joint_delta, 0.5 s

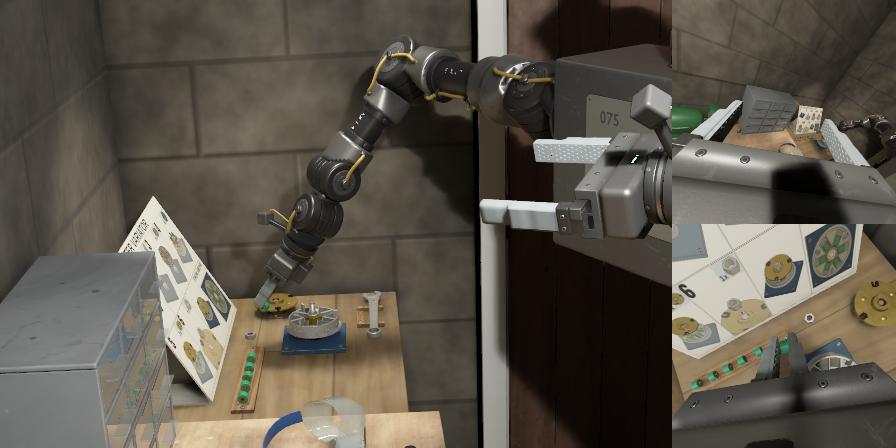R joints 45 96 -97 91 -11 -21 -51, 320 -783 112, 40 -43 -81, -73 -68 0, 13. L joints 56 59 -15 124 -49 14 -70, 505 217 596, 44 -89 -7, -87 -45 22, 110. Torso joints 904. Base. Camera 1101 949 865, -46 -83 -31, -87 50 -6

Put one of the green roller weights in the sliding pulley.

R450522438512549468628487 L500500499498500501498500 B500500500
